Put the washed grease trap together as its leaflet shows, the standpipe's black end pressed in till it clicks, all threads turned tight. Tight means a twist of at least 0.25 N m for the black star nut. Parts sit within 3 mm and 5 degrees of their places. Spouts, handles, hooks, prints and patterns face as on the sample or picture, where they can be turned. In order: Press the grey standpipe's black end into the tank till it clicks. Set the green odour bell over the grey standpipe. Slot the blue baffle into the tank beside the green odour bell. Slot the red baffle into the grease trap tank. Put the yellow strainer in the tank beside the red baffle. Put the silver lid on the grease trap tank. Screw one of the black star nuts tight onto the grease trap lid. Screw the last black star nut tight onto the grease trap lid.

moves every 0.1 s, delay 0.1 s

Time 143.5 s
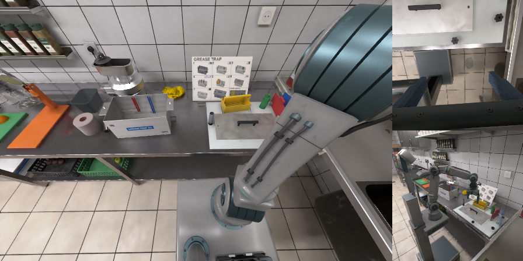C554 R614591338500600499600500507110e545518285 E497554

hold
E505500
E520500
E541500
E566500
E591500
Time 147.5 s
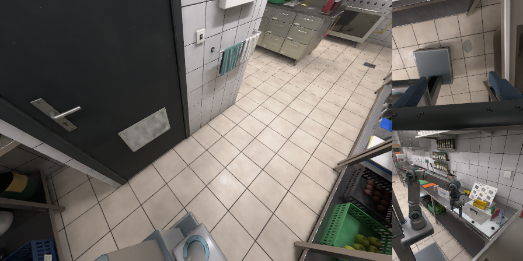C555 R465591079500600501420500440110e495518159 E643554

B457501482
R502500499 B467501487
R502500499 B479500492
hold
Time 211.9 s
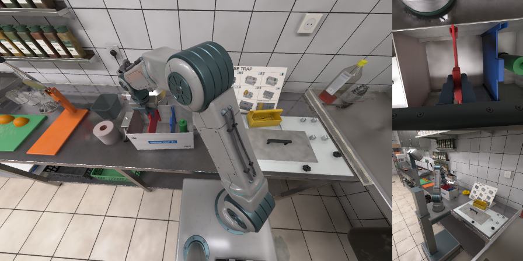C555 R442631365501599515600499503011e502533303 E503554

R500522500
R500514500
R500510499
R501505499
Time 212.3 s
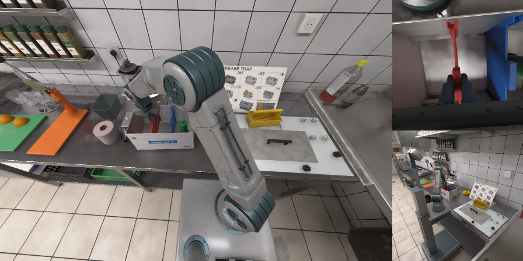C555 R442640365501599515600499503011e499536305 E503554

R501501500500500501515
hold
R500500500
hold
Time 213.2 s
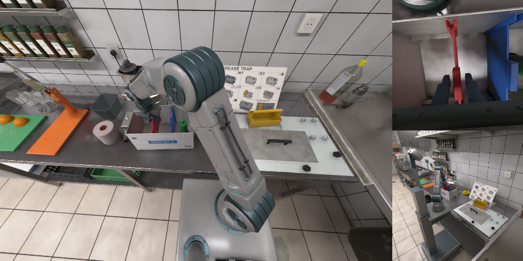C555 R442640365500599515600500503026e499536305 E503554

R506472501500501499500
R518471503500504499500
R531474506499506500500
R544480507499509501500
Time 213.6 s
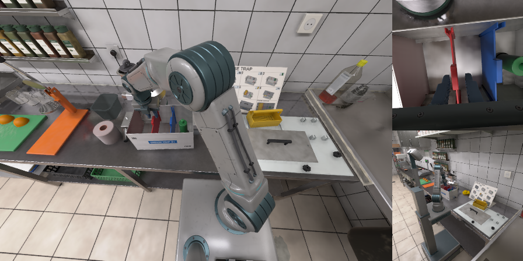C555 R446629365501599515600499501026e504532302 E503554

R551485508498513500500
R553490508498514500500
R554493509498514500500
R555495509499515500500
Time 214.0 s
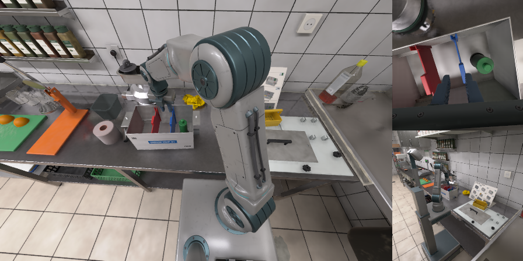C555 R466622369503599512599499484026e514527298 E503554

R555496509499515500500
R554498509498514500500
R554499509498514500504
R554500509499515500500
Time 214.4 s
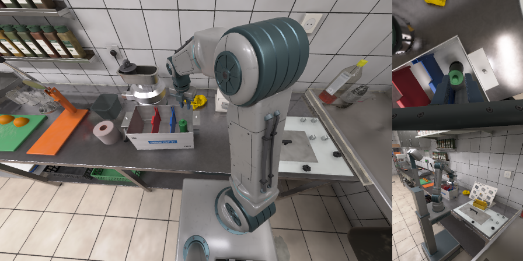C555 R489620373505599510593499463026e522523296 E503554

R554500509499515500504
R554501509499514501500
R554502509498514501504
R554503509498514500500
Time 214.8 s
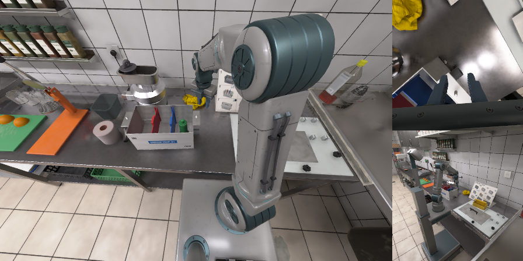C555 R513621377505600507582499443034e528523296 E503554

R554503509499515500504
R554503509499515501500
R554504509499514501503
R554505509499514501500
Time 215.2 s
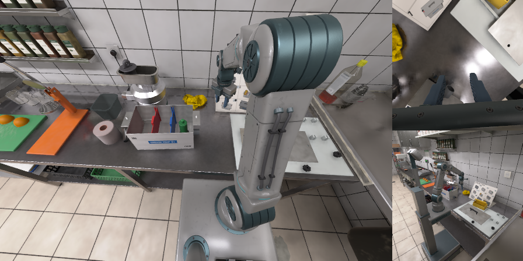C555 R536622381505600503568499427042e533524300 E503554

R554505509499514501500
R553506509500514501500
R553507509500515501500
R553507509499515501500
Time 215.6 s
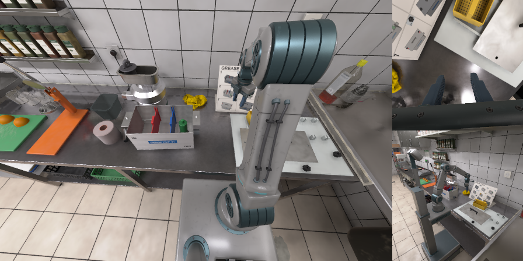C555 R559624385504600501551499414045e539527307 E503554

R554507509499514501500
R553509509500514501500
R553509509500514501500
R552511509500514501500
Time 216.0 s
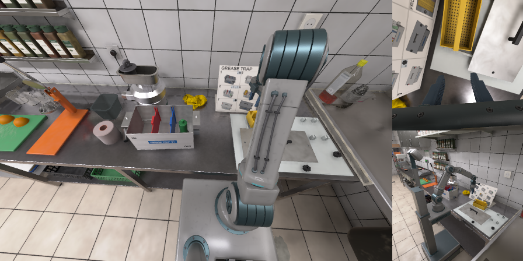C555 R582628389502600499531499405045e547532316 E503554

R551512509500513501500
R546514508500510500500
R539514507500507500500
R525513505500504500500
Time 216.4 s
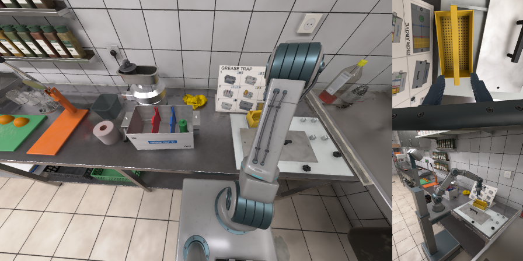C555 R604633393500600498513498401045e557542326 E503554

R513511502
R504506501
hold
R500500500
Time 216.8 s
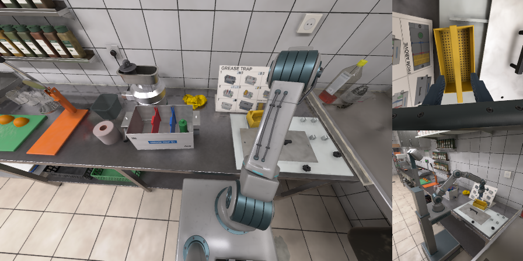C555 R611637394500600498510498400045e562546329 E503554

hold
hold
R500504500
R500509500
R499518500
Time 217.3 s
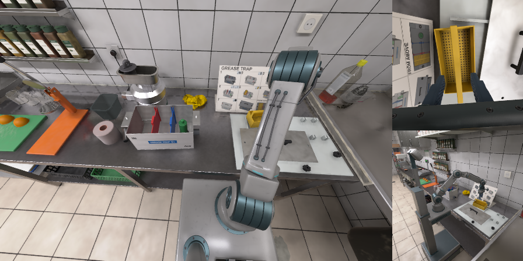C555 R611638394500600499510499400045e562546329 E503554

R499525500501500501500
R500526500
R501523499
R500517499
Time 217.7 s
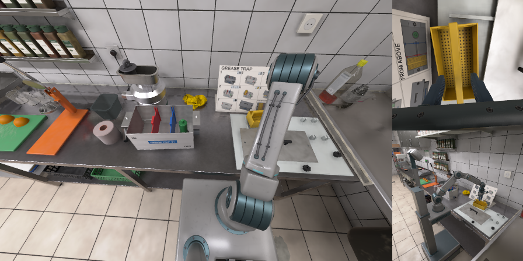C555 R611647394499600499510499400045e563549331 E503554

R499511500
R500505500
hold
hold
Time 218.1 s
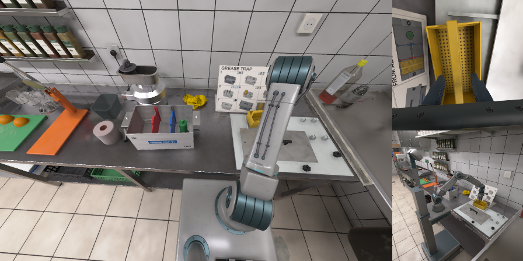C555 R611653394499600499510499400045e564551333 E503554

R500500500500500500460
R500500500500500500460
R500500500500500500460
R500500500500500500485
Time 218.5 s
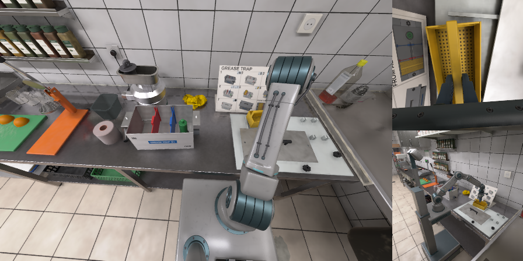C555 R611653394499600499510499400013e564551333 E503554

R500499500
R500495500
R500489500
R500480500
R500474499
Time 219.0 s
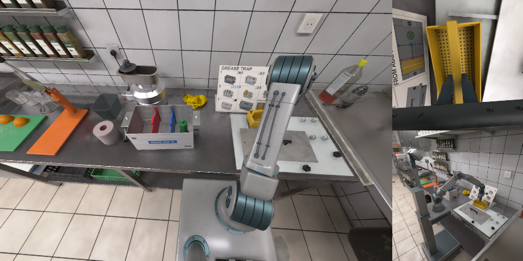C555 R611651394499600499510499400013e564551332 E503554

R500477499
R500485500
R500493501
hold
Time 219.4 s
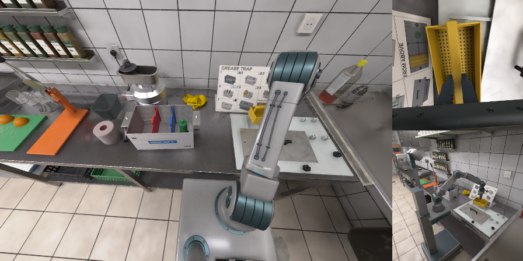C555 R611642394499600499510500400013e563547330 E503554

hold
R499493499
R498485499
R492473499500498500500
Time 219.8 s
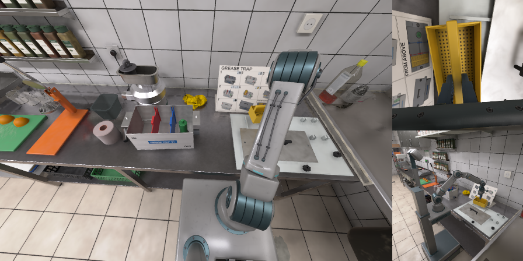C555 R611641394499600499510499400013e562547329 E503554

R484465498500495500500
R472460495500492499500
R463461493500489500500
R456465492499487500500
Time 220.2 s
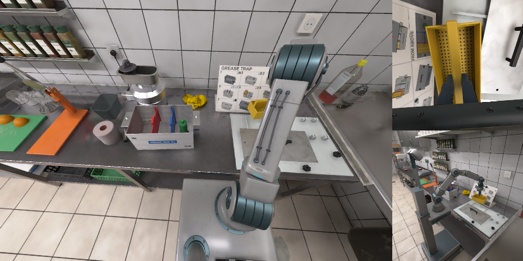C555 R604627393500600499516499401013e557540323 E503554

R453469492499487500500
R451473492500488500500
R449476491500488500500
R448479491499487500500
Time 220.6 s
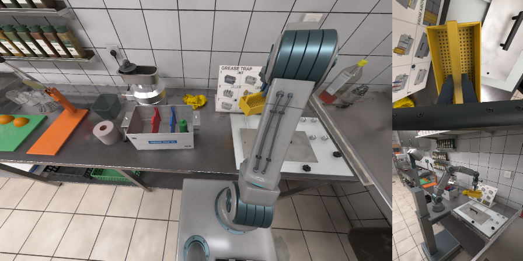C555 R584613389500600499535499406013e548530313 E503554

R448481491499487500500
R447483491500487501500
R446484491500487501500
R446485491500487500500
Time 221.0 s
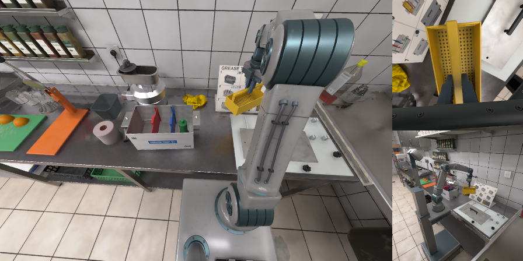C555 R562605385500600499552499415013e541525303 E503554

R446487491499487500500
R445488491499487500500
R446489491500488500500
R446490490500488500500
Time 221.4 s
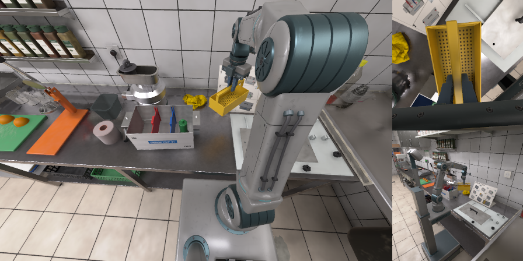C555 R538599381501600498568498427013e536522296 E503554

R445490490500487500500
R445492491500487500500
R445493491500487500500
R445493491499487500500
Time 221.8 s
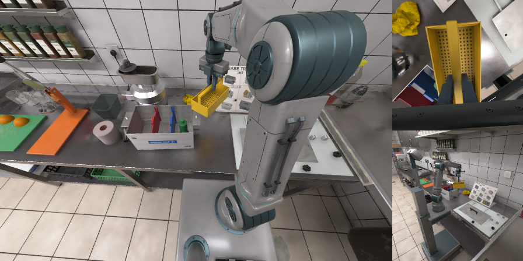C555 R514595377502600498581498441013e532521293 E503554

R444494490499487500500
R444496491500487500500
R445497490500488500500
R445498491500488501500
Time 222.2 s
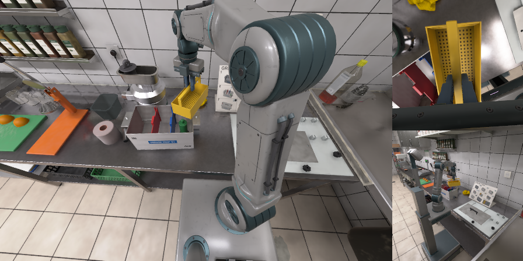C555 R490593373503600498591497458013e526522294 E503554

R444499491500487501500
R444500490500487500500
R444501490500487500500
R445503491500487500500
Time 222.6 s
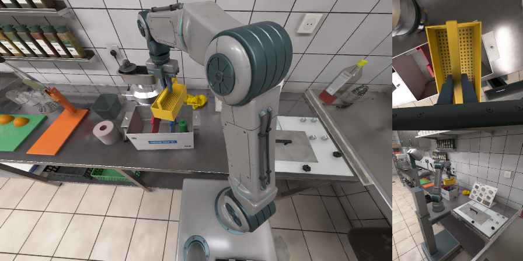C555 R466593369503600498597497475013e517526299 E503554

R445506491500487500500
R446509491500488500500
R447513491500489500500
R455518493500492500500
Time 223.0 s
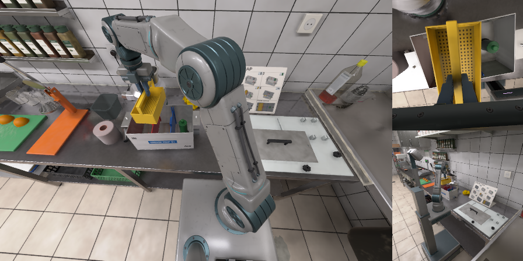C555 R442595364504600499600496494013e505533304 E503554

R465522494500495501500
R481521496
R494515498500499500500
R500507500
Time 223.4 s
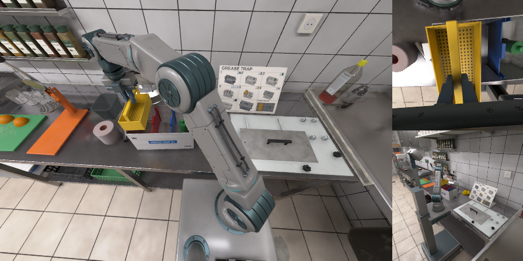C555 R427604362503600499600497503013e495540308 E503554

hold
R501500500
hold
hold
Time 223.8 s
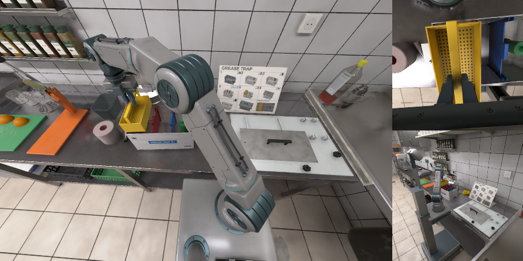C555 R427606362504600499600496503013e495540308 E503554

R500504502501500501500
R501510503501500502500
R502516502
R501518501
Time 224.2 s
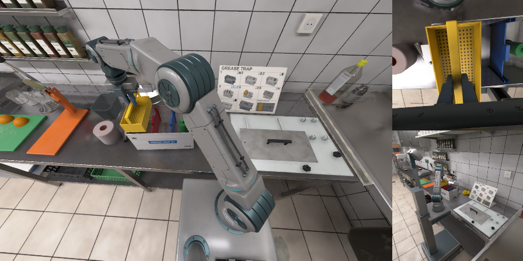C555 R427609362502600500600498503013e495540308 E503554

R500517500
R500515500
R500513500
hold
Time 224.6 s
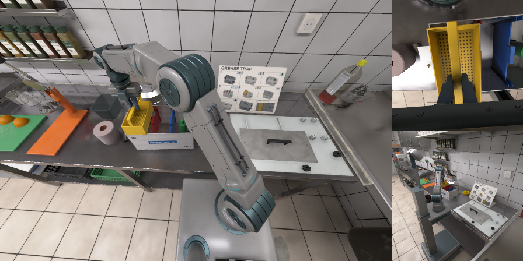C555 R427614363501600498600499503013e495541310 E503554

R500506498502499499500
hold
R499505498
R500501498
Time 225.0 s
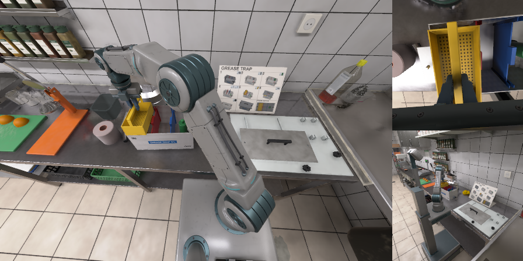C555 R427615363501600498600499503013e495541310 E503554

R500494498
R500487499
R500481500502500500500
R501485502505500501500
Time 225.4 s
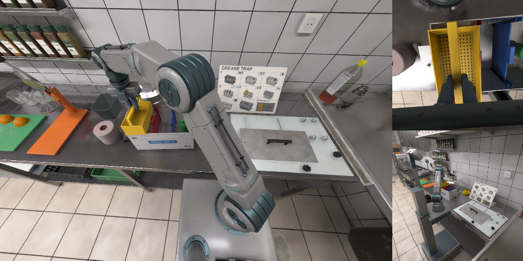C555 R427612363502600500600498504013e495540309 E503554

R501490503507500502500
R500494503507500502500
R500496502505500501500
R500498500503500500500
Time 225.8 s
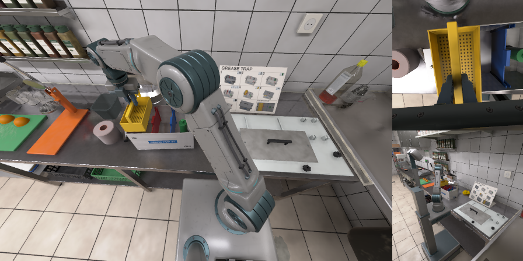C555 R427608364500600509600500504013e497537305 E503554

hold
hold
hold
R501505500
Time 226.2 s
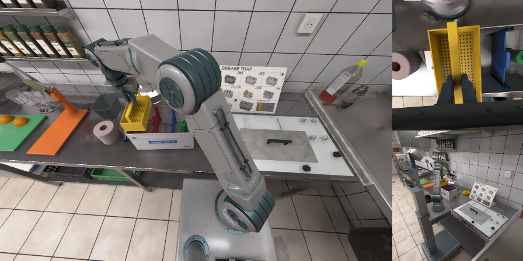C555 R427607364500599511600500504013e497536304 E503554

R501511500
R501517501
R500519501
R500517500
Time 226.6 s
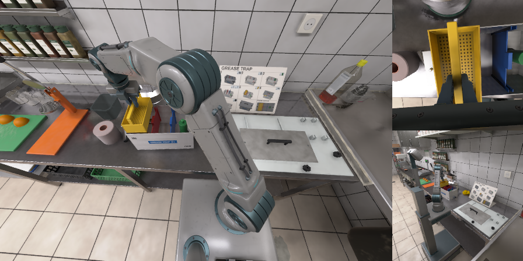C555 R427612364500599511600500504013e497537305 E503554

R500513499
R500506499500501500500
hold
R501499500
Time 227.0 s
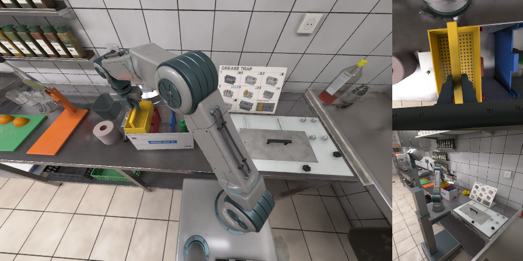C555 R427617364500599511600500503013e496538305 E503554

hold
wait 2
R500504500
R500510500
R500520500
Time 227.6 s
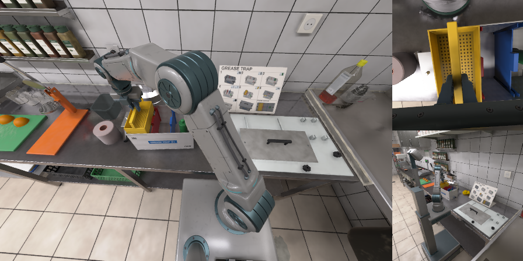C555 R427618364500599511600500503013e496538306 E503554

R500528500
R500534500
R500534500
R500527499
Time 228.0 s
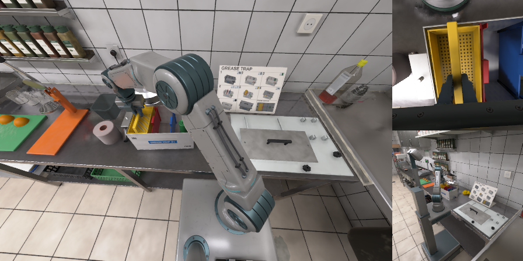C555 R427629364500599511600500503013e494540307 E503554

R501518499
R501512500
R500508500
R500505500
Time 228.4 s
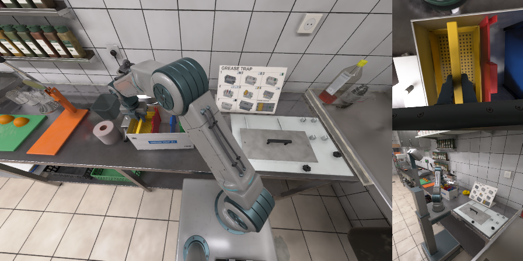C555 R427639364500599511600500503013e492543309 E503554

R500502500500500500515
hold
hold
hold
